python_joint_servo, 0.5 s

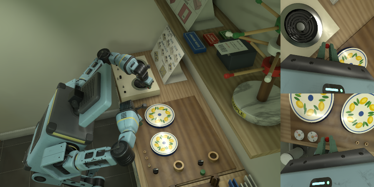R joints 145 12 -93 104 -89 76 62, 482 52 122, 29 19 -94, 52 -85 -1, 14. L joints 152 57 -108 104 -94 92 90, 558 374 125, 23 24 -94, 73 -68 0, 13. Torso joints 281. Base. Camera 513 -999 1420, -1 71 -70, 100 -4 -6
right.servo_j([2.523, 0.214, -1.625, 1.819, -1.547, 1.329, 1.086])
right.gripper.move(0.014)
left.servo_j([2.658, 1.003, -1.883, 1.809, -1.649, 1.604, 1.577])
left.gripper.move(0.013)
torso.move(0.281)
base.move(0.000, 0.000, 0.000)

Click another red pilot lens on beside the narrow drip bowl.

right.servo_j([2.524, 0.215, -1.625, 1.822, -1.548, 1.329, 1.087])
right.gripper.move(0.000)
left.servo_j([2.658, 1.003, -1.883, 1.811, -1.648, 1.605, 1.578])
left.gripper.move(0.000)
base.move(-0.005, 0.070, 0.210)
